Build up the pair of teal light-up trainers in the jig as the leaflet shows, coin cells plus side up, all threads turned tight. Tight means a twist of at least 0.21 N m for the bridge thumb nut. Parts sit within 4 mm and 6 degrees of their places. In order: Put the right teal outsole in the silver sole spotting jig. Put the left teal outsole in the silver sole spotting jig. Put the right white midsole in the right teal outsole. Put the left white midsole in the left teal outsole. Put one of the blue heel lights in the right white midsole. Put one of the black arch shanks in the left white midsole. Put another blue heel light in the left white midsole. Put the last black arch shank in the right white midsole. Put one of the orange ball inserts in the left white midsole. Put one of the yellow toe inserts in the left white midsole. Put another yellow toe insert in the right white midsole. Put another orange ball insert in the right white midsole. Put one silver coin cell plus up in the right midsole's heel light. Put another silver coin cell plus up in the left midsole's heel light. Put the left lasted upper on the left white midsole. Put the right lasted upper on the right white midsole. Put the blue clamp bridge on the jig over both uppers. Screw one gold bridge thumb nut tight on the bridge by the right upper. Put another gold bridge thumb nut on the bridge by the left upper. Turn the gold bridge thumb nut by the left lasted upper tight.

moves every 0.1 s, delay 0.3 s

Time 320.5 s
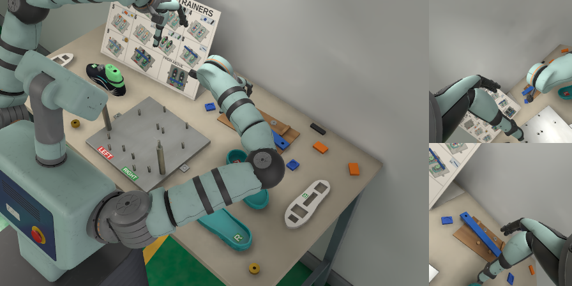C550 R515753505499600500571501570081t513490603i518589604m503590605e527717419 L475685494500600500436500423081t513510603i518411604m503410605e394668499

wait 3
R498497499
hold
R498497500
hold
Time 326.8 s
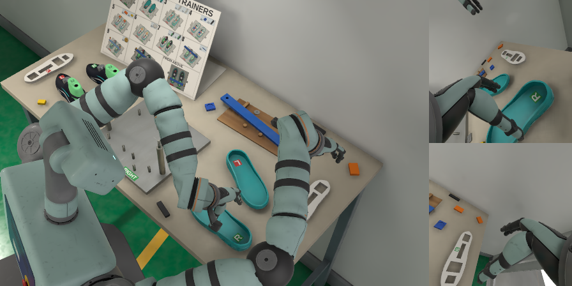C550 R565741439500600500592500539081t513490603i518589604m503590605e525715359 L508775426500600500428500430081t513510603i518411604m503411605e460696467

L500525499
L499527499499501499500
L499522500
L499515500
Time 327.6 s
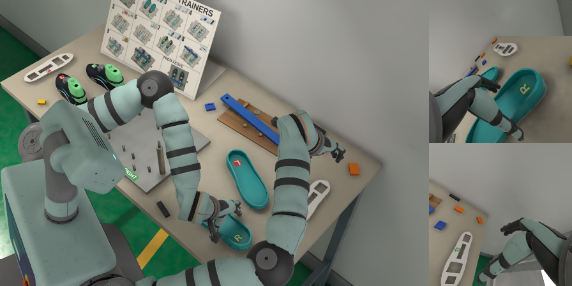C550 R565741440500600500592500539081t513490603i518589604m503590605e525715360 L509791426500600500428500431081t513510603i518411604m503411605e465705466

Rt500505501i500495501m500495500 Lt500495501i500505501m500505500
Rt500504501i500497501m500498500
Rt500501500i500499500 Li500505501m500505500
Rt500501500i500499500m500498500 Lt500494500i500505500m500505500
Lt500494500i500505500m500505500
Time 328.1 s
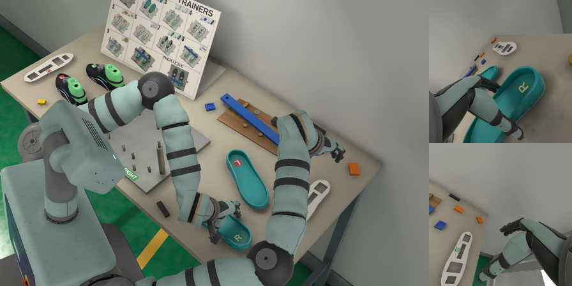C550 R565741440500600500592500539081t513493604i518586605m503587605e525715360 L509791426500600500428500431080t513507604i518415605m503414605e465705466

L499499500i500504500m500505500
Lt500495500i500504500m500505500
Lt500494500i500504500m500505500
Lt500499500i500501500m500501500
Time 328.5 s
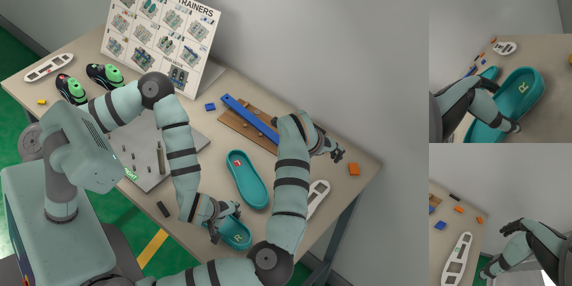C550 R565741440500600500592500539079t513494604i518584605m503585605e525715360 L509791426500600500428500431067t513500604i518421605m504420605e465705466

Lt500495500i500502500m500501500
Lt500490501i500505501m500503500
Lt500486501i500508501m500504500
hold
L499497500t500487500i500508500m500505500
L499489501
L498477502500501500500m500505500
L494464506500504500500
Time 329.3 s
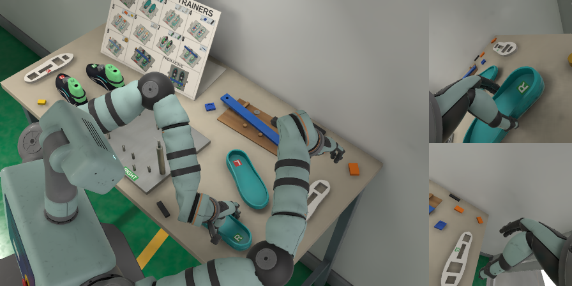C550 R565741439500600500592500539078t513494604i518584605m503585605e525715360 L509791426500600500428500431060t513495605i518424606m504422605e465705466

L489455512500508500500
L481456522500515500500t501489499i500508500m500505499e470484544
L474461531500522500500
L470466538500526500500
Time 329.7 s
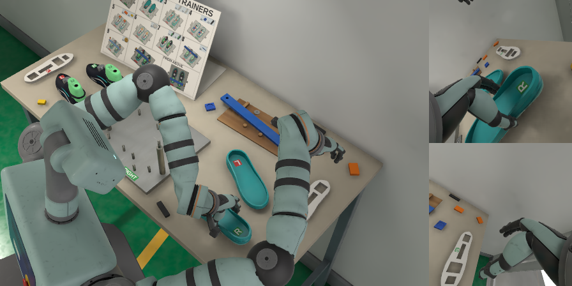C550 R565741439500600500592500539078t513494604i518584605m503585605e525715360 L507779428500600500425500434057t513494605i518425606m504424606e458696472

L468471542500528501500
L466473542500528501500
L466473542501529500500t500488499i499509500m500506500
L467473541501529500500
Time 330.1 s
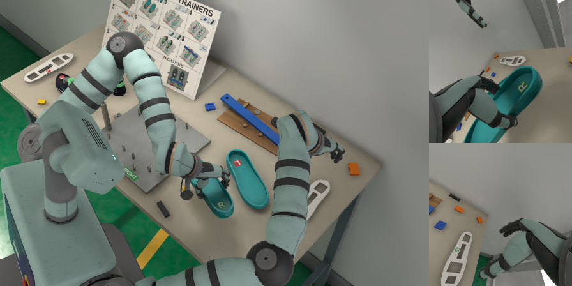C550 R565741440500600500592500539078t513494604i518584605m503585605e525715360 L496763442501600499407500464055t513493605i518426606m504425605e436695500

L467473541500529501500
L467473541500529501500
L467474542500529501500
L467478542500530501500
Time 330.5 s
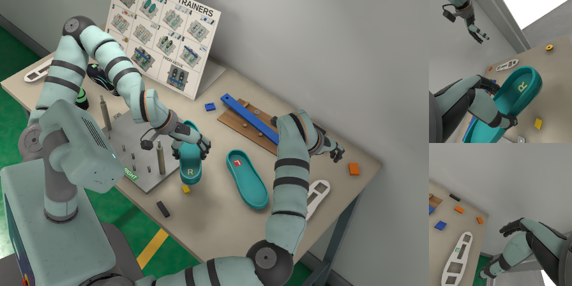C550 R564741440500600500592500539078t513494604i518584605m503585605e525715359 L482752460501600500400501507053t513492605i517427606m503426605e402704516

L467487542500530500500
L472510535500525500500
L479533526500519501500
L488548515501511501500
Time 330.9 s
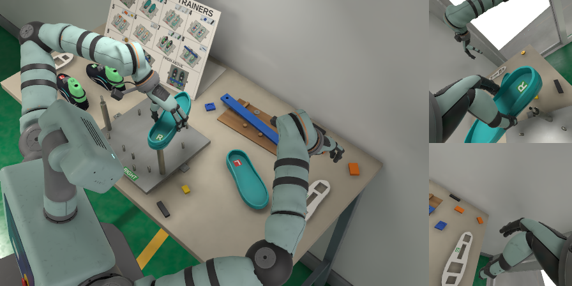C550 R564741440500600500592500539078t513494604i518584605m503585605e525715360 L467742479501600500413501550052t513492605i517428606m503427605e377710516

L496554505501504501500
L499552500
L499545498
L498533498
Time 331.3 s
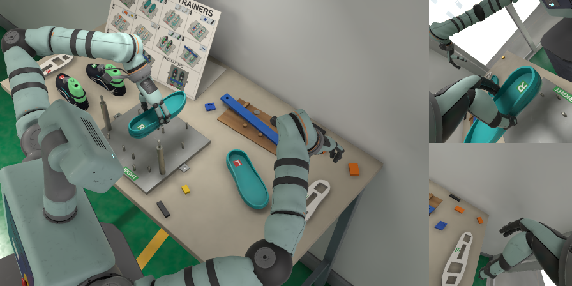C550 R564741440500600500592500539078t513494604i518584605m503585605e525715360 L460759489501600499428501569052t513492605i517428606m503427605e372714515

L499521499
L499509498
hold
hold
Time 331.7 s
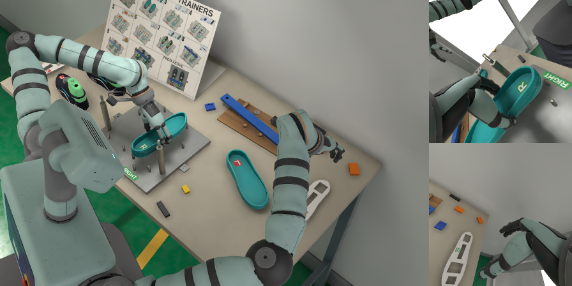C550 R565741440500600500592500539078t513494604i518584605m503585605e525715360 L459777490500600499428500570052t513492605i517428606m503427605e374716517

L500498499
hold
hold
R500499497 L500498498
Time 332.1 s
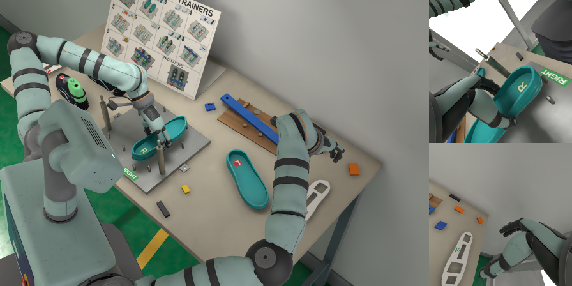C550 R565741440500600500592500539078t513494604i518584605m503585605e525715360 L460779489500600500428500569052t513492605i517428606m503427605e374716517

R500499496 L500498497
hold
L500498498
hold
hold
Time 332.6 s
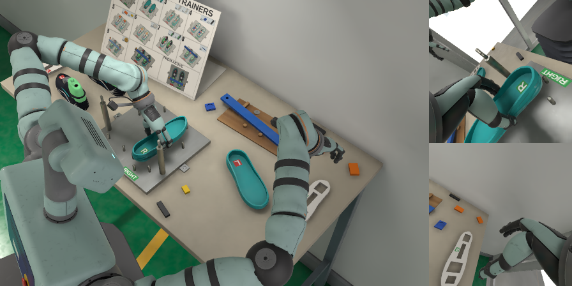C550 R565741439500600500592500539078t513494604i518584605m503585605e525715359 L460779489500600500428500569052t513492605i517428606m503427605e375716517

L499501500500500498500
L498504500501501496500
L498507499
L499509499
L500511499
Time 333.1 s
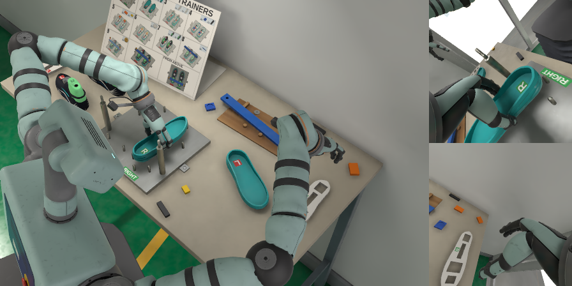C550 R565741439500600500592500539078t513494604i518584605m503585605e525715359 L460780489502600500428502570052t513492605i517428606m503427605e374716517

L500510499500500499500
L499508498
L499506498
hold
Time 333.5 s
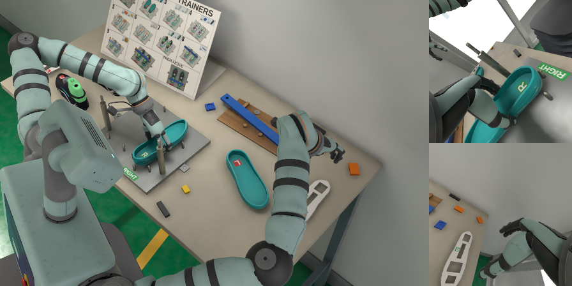C550 R565741439500600500592500539078t513494604i518584605m503585605e525715359 L460785489504600500429502570052t513492605i517428606m503427605e375717518

L499499499
hold
hold
L500499499t501490500i500506500m500503500
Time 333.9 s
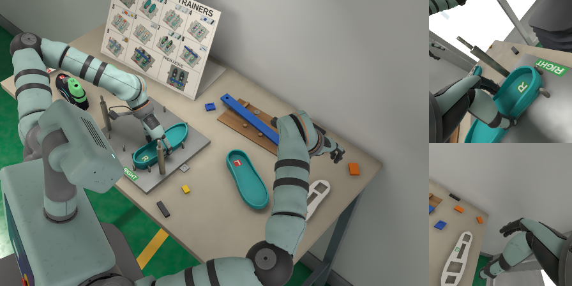C550 R565741439500600500592500539078t513494604i518584605m503585605e525715359 L459787489504600500429503570054t513493604i517427606m503426605e375718518

L500499499500499500500t500496500i500502500m500502500
Lt500499500i500501500m500501500
L499499499500500500500t500499500i500499500m500499500
Lt501500500i500499500m500499500
Lt500501500i500499500m500498500
Lt500505500i500496500m500496500
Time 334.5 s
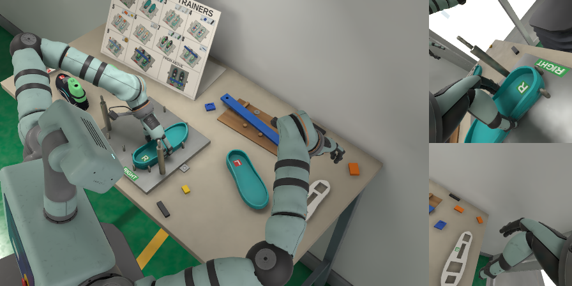C550 R565741439500600500592500539078t513494604i518584605m503585605e525715359 L460787489504600500428503570060t512497604i517425605m503424606e375718518

Lt500509500i500493500m500492499
Lt500508500i500492500
L500496499t500503500i500496500m500497500
L500488499i500501500m500501500
